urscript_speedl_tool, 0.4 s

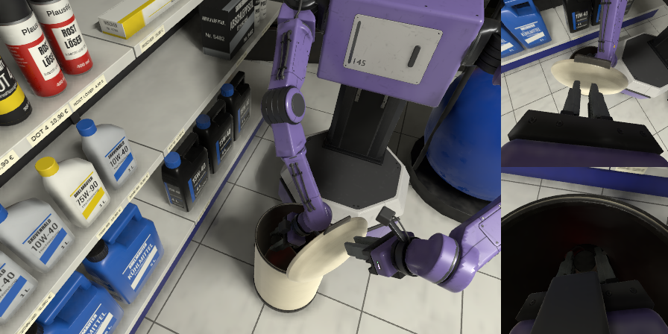R 87 1019 534, -54 84 5, 4 -3 100, 39. L 233 681 346, -42 75 52, 83 9 55, 19. Camera 1292, 0 77 64, 100 -1 0

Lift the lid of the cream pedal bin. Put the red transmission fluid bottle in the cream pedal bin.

speedl(in_tool([-0.010, -0.002, 0.024, 0.00, -0.06, -0.01]), a=5) # right
rq_move(177) # right
speedl(in_tool([0.000, 0.000, 0.000, 0.00, 0.00, 0.00]), a=5) # left
rq_move(204) # left
